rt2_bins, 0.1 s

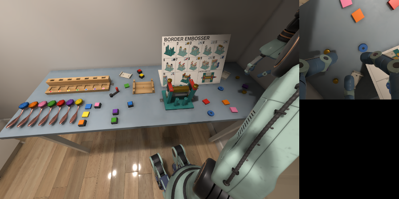R 290 -451 189, -1 1 -100, 95 32 0, 42, tips 0 -29 147, 25 14 147, -25 15 147. Base. Camera 77 185 507, 57 -20 -80, -34 -94 0

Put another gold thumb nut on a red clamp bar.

0 126 115 128 127 128 159 179 128 128 128 128 128 128 128 128 128 128 128 128
